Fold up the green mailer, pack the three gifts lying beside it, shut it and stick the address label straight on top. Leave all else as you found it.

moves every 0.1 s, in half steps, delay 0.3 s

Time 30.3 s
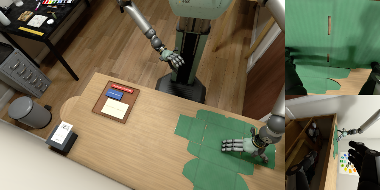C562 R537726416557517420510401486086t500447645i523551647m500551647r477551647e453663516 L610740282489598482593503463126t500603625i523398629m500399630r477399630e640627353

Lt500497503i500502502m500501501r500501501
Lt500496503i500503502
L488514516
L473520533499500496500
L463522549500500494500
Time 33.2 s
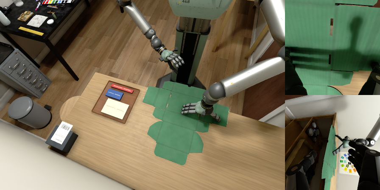C562 R536726415557517420510402486086t500447645i523551647m500551647r477551647e453663515 L562741340499600499594501465126t500603625i523398629m500397628r477398629e624630350

hold
R502510466 L502520514498506492500
R504518430 L502520514498510492500
R505514413
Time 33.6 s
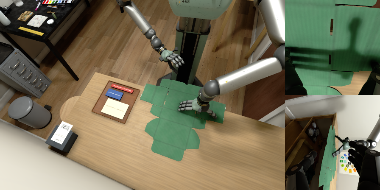C562 R536726415557517420510402486086t500447645i523551647m500551647r477551647e453663515 L560741342499600500593501464126t500603624i523398629m500397628r477397629e623631350

R507506420
R506486444
R501468468
R497456484
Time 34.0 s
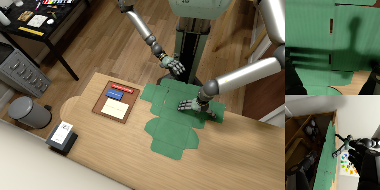C562 R537728399557517420510401486086t500447645i523551647m500551647r477551647e457672508 L560741343499600500593501463126t500603625i523398629m500397628r477397628e622631350

R496452487
R492452481t500503500
R490454474t500505500
R484458463
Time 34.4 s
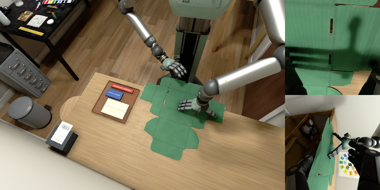C562 R537721395557518420510402486090t500444645i523551647m500551647r477551647e455672506 L560741343499600500593501463126t500603625i523398629m500397628r477397628e622631350

R482462455t500507501
R478472448t500507501
R476484442t500508501
R478498442501500502500
